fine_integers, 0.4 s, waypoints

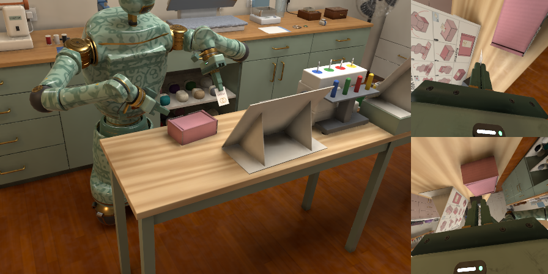R 583 -103 905, 3 80 -60, -100 4 0, 7. L 587 148 939, 56 -1 -83, -83 2 -56, 0. Base. Camera 1584 -719 1515, -66 54 -52, 61 79 5
58271,-10316,90542,-16275,16905,8214,718,58725,14795,93920,-18609,19011,-5875,31,0,0,0

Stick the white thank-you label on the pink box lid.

60006,-6928,87140,-16270,16900,8219,859,57240,2774,93494,-19534,19907,-4675,25,-4,13,6
